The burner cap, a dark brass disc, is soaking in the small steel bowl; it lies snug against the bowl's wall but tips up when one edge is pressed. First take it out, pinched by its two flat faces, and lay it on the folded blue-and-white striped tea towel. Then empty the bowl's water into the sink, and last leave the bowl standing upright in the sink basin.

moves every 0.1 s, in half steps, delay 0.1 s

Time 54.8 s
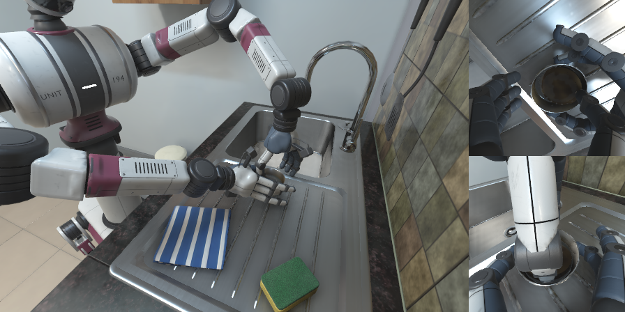C536 R526609372580541544548500412077t500451645i523578645m500546646r477578645e412554318 L530605375495600497414494449082t500553644i523454646m500453646r477453646e496513438

L507506505t500490501
L510504506t500489500
L513502507t500489500
L513500507t500489500
Lt500488500
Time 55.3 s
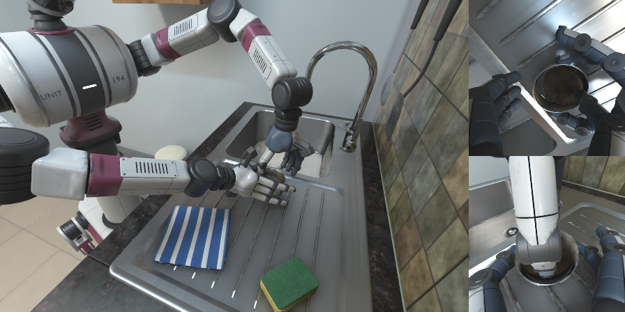C536 R526609372580541544548500412077t500451645i523578645m500546647r477578645e412554318 L531605375495600497414494450081t500552645i523454646m500453646r477453646e496514439

L507502505t500487500
Lt500486500
Lt500485500
L506502503
L509498504t500484500
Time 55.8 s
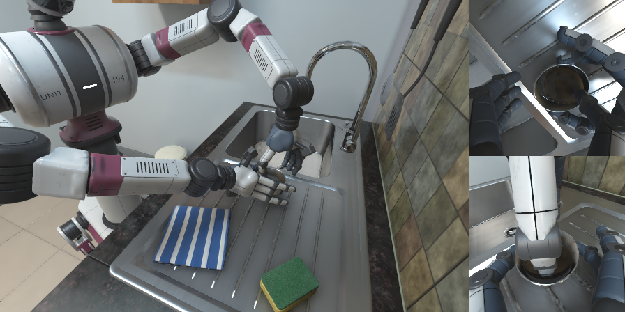C536 R526609372580541544548500413077t500451645i523578645m500546647r477578645e413554318 L532605376495600497414495450081t500552645i523454646m500453646r477453646e496513439

L510494506t500483500e503502510
L513492507e505504509
L514492509500498500500t500483499e505504504
L516490510t500483499
L517490511498498501500t500482499
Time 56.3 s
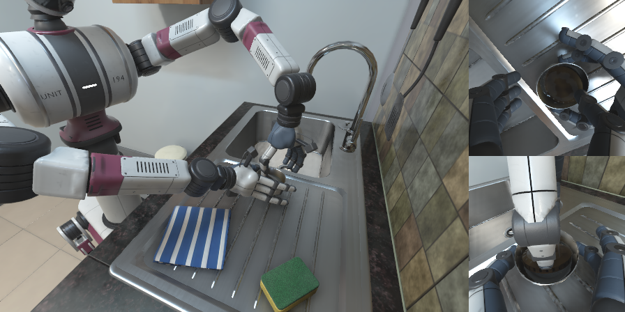C536 R526609372580541544548500413077t500451645i523578645m500546647r477578645e413554318 L533602376495600497414494450080t500551645i523454646m500453646r477453646e497514440

L517492511499500503500
L519496510499500503500
L519498510
L520498512500498500500
L521500514501498502500
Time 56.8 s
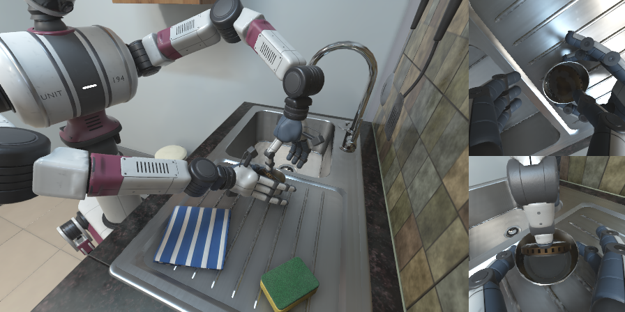C536 R526609372580541544548500413077t500451645i523578645m500546647r477578645e413554318 L536599378491599494414489450077t500548645i523454646m500453646r477453646e498515443

L521502514501500502500
L520504512500500500500
L518506513500500500500
L518508513501500502500t500488500
L517510511
